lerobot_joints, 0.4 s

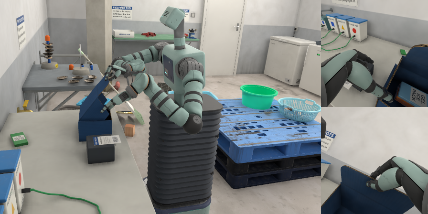R joints 84 11 -67 107 25 -105 133, 476 186 277, 63 49 -61, 71 -2 71, 0, tips 14 33 105, 17 43 106, 6 37 53. L joints 16 52 6 134 67 -102 132, 484 310 183, 50 -53 -69, -65 -75 11, 58, tips 12 9 104, 12 -86 104, 5 -36 62. Torso joints 232. Base. Camera 621 1556 668, -28 -89 -36, -96 28 6
{"right_j1.pos": 84.1, "right_j2.pos": 11.3, "right_j3.pos": -66.6, "right_j4.pos": 106.5, "right_j5.pos": 24.5, "right_j6.pos": -105.2, "right_j7.pos": 132.7, "right_grip.pos": 0, "right_thumb_x.pos": 13.8, "right_thumb_y.pos": 32.9, "right_thumb_z.pos": 104.6, "right_index_x.pos": 17.3, "right_index_y.pos": 43.5, "right_index_z.pos": 105.8, "right_middle_x.pos": 5.5, "right_middle_y.pos": 36.9, "right_middle_z.pos": 53.1, "left_j1.pos": 16.4, "left_j2.pos": 52.0, "left_j3.pos": 6.5, "left_j4.pos": 134.0, "left_j5.pos": 66.9, "left_j6.pos": -101.7, "left_j7.pos": 132.1, "left_grip.pos": 72, "left_thumb_x.pos": 12.2, "left_thumb_y.pos": 9.1, "left_thumb_z.pos": 103.6, "left_index_x.pos": 12.5, "left_index_y.pos": -86.3, "left_index_z.pos": 104.4, "left_middle_x.pos": 5.4, "left_middle_y.pos": -36.4, "left_middle_z.pos": 61.6, "t1.pos": 231.9, "forward.pos": 0.0, "left.pos": 0.0, "turn_left.pos": 0.0}

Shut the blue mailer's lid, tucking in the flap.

{"right_j1.pos": 84.1, "right_j2.pos": 11.3, "right_j3.pos": -66.7, "right_j4.pos": 106.6, "right_j5.pos": 24.5, "right_j6.pos": -105.2, "right_j7.pos": 132.7, "right_grip.pos": 0, "right_thumb_x.pos": 14.8, "right_thumb_y.pos": 44.9, "right_thumb_z.pos": 99.6, "right_index_x.pos": 16.0, "right_index_y.pos": 31.7, "right_index_z.pos": 101.1, "right_middle_x.pos": 5.5, "right_middle_y.pos": 37.4, "right_middle_z.pos": 52.6, "left_j1.pos": 33.1, "left_j2.pos": 61.4, "left_j3.pos": 3.4, "left_j4.pos": 112.0, "left_j5.pos": 95.4, "left_j6.pos": -106.4, "left_j7.pos": 124.3, "left_grip.pos": 75, "left_thumb_x.pos": 12.3, "left_thumb_y.pos": 10.0, "left_thumb_z.pos": 103.5, "left_index_x.pos": 12.4, "left_index_y.pos": -89.4, "left_index_z.pos": 104.2, "left_middle_x.pos": 5.4, "left_middle_y.pos": -36.4, "left_middle_z.pos": 61.7, "t1.pos": 232.1, "forward.pos": -0.1, "left.pos": 0.1, "turn_left.pos": 0.0}
